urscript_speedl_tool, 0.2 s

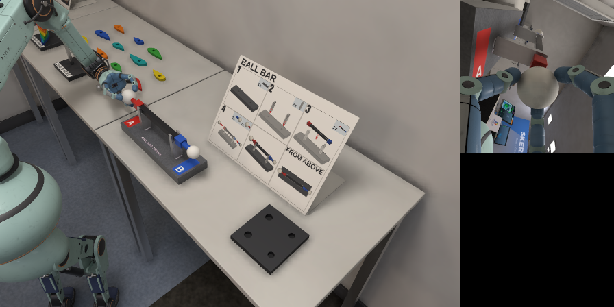R -341 709 1005, 66 1 -75, -10 -99 -10, 46, tips 0 -30 146, 27 16 146, -27 16 147. Base. Camera 820, 0 70 72, 100 0 0

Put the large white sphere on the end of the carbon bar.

speedl(in_tool([0.000, 0.003, 0.000, -0.02, 0.01, -0.60]), a=5)
rq_move(163)
set_thumb([0.000, -0.028, 0.003])
set_index([0.028, 0.019, 0.004])
set_middle([-0.026, 0.017, 0.004])
set_base([0.000, 0.000, 0.00])
